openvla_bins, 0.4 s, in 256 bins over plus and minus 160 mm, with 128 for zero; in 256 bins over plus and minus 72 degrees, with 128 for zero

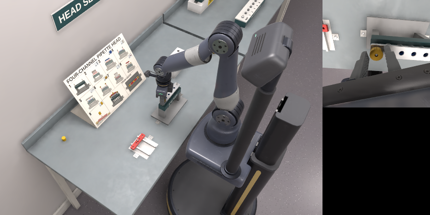R 9 -40 1436, 0 61 79, 21 -78 60, 34. Base. Camera 1262, 1 -61 -79

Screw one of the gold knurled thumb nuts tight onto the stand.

127 128 128 128 97 89 79 128 128 128
